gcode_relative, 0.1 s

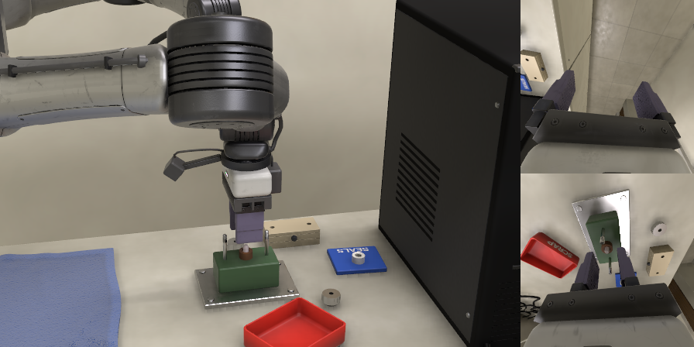R 436 -152 99, 0 0 -100, 1 100 0, 32. L 450 175 161, 0 0 -100, 0 100 0, 94. Camera 223 -1149 650, 21 89 -42, 97 -22 1

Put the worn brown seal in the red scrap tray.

T1 G91 G1 X0.2 Y0.4 Z-11.1
